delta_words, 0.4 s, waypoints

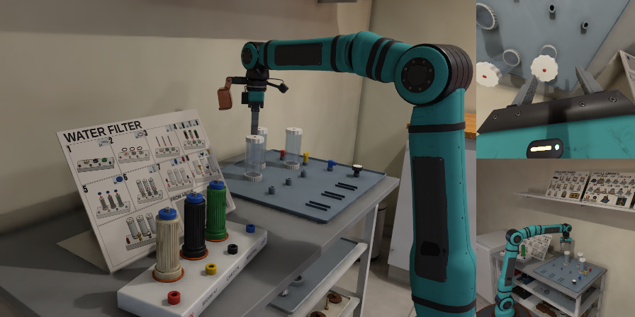R 62 276 1284, 0 100 -1, -3 -1 -100, 75. Camera 461, 1 28 96, 100 -4 0

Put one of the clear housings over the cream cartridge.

R right 4 down 10 away 23 ccw 2
